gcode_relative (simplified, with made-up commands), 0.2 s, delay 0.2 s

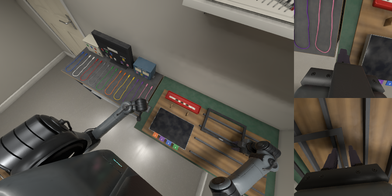R 524 -535 69, 0 -1 -100, -99 -10 0, 35. L 373 162 120, 25 3 -97, 10 -100 0, 0. Base. Camera 206 32 868, 30 21 -93, 58 -82 0

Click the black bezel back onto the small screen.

T1 G91 G1 X0.2 Y0.7 Z-1.1
